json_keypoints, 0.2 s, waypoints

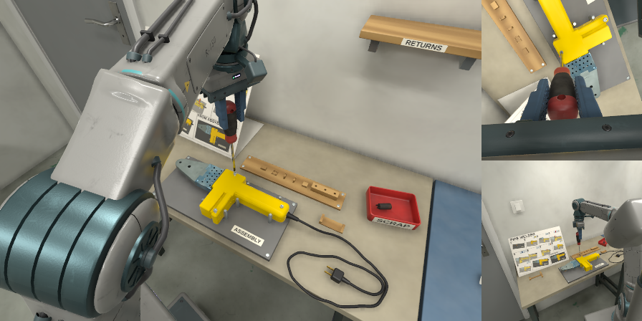R 487 110 231, 0 0 -100, -98 21 0, 31. Camera 192 -193 567, 49 46 -74, 67 -74 -3
{"arm": {"points": [487.0, 110.0, 350.9, 511.4, 104.9, 230.8, 461.6, 115.4, 231.0]}}

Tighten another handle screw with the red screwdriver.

{"arm": {"points": [488.0, 110.3, 350.8, 507.2, 117.1, 230.7, 467.9, 103.2, 230.8]}}
